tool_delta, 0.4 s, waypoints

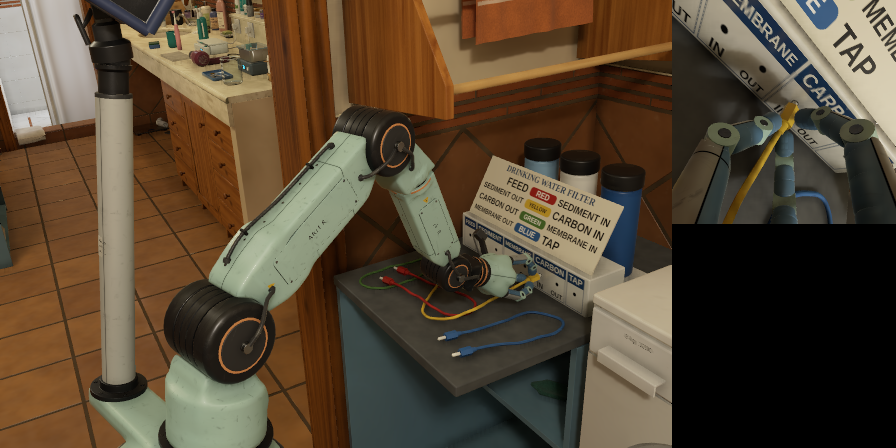R 354 721 1258, 75 43 50, 62 -20 -76, 13, tips 0 -11 148, 17 10 146, -11 7 148. Base. Camera 1487, -3 41 91, 100 7 0

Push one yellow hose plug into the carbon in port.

R500500501500500500487t500515493i500500500m515488491
